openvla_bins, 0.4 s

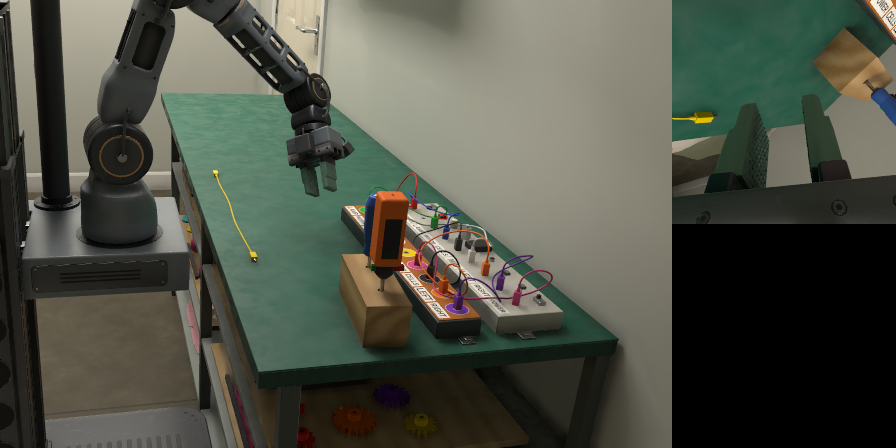R -29 -71 1420, 14 96 -24, 86 -24 -44, 28. Base. Camera 576, 8 -93 -36

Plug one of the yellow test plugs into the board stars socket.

64 148 124 68 59 167 75 128 128 128
